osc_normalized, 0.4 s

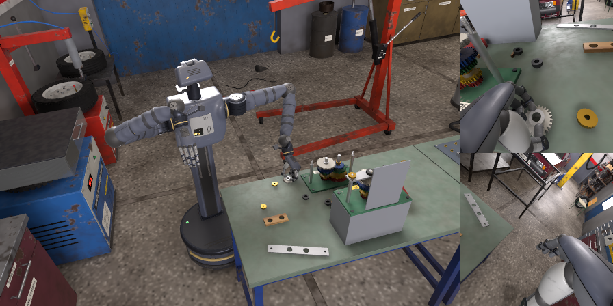R 492 -128 411, 0 0 -100, 100 0 0, 96, tips 15 -12 123, 21 106 124, 4 106 125, -13 107 122, -28 104 102. L 397 378 7, 18 -40 -90, -92 -40 0, 12, tips 18 -27 107, 18 -65 108, 7 -44 63, -10 -41 57, -21 -41 52. Base. Camera 1597 -272 1230, -77 21 -60, 33 94 -9

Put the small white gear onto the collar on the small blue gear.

[0.000, 0.000, 0.000, 0.000, 0.000, 0.000, -1.00, 0.000, 0.000, 0.000, 0.000, 0.000, 0.000, 0.000, 0.000, 0.000, 0.000, 0.000, 0.000, 0.000, 0.000, 0.000, -0.004, 0.020, 0.088, 0.000, 0.000, 0.000, 1.00, 0.000, 0.000, 0.000, 0.000, 0.000, 0.000, 0.000, -0.005, -0.006, 0.002, -0.011, -0.002, -0.003, -0.008, -0.007, 0.000, 0.000, 0.000]
